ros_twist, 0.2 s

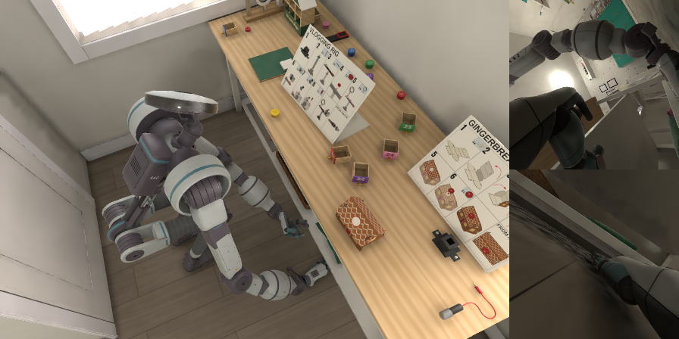R 565 -547 -50, 50 -7 -86, 85 -12 51, 29, tips 72 128 92, 36 173 125, 5 181 134. L 548 -366 227, 64 -72 27, 74 48 -48, 36, tips 23 -19 141, 23 -97 143, 9 -55 93. Base. Camera 91 -842 1915, 22 48 -85, 84 -54 -9

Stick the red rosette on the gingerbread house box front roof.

right_twist: {linear: {x: -0.061, y: 0.011, z: 0.001}, angular: {x: 0.00, y: 0.00, z: 0.00}}
right_gripper: {position: 0.026}
right_thumb: {thumb_x: 0.000, thumb_y: 0.000, thumb_z: 0.000}
right_index: {index_x: 0.000, index_y: 0.000, index_z: 0.000}
right_middle: {middle_x: 0.000, middle_y: -0.009, middle_z: 0.006}
left_twist: {linear: {x: 0.000, y: 0.000, z: 0.000}, angular: {x: 0.00, y: 0.00, z: 0.00}}
left_gripper: {position: 0.036}
left_thumb: {thumb_x: 0.000, thumb_y: 0.000, thumb_z: 0.000}
left_index: {index_x: 0.000, index_y: 0.000, index_z: 0.000}
left_middle: {middle_x: 0.000, middle_y: 0.000, middle_z: 0.000}
cmd_vel: {linear: {x: 0.000, y: 0.000}, angular: {z: 0.00}}
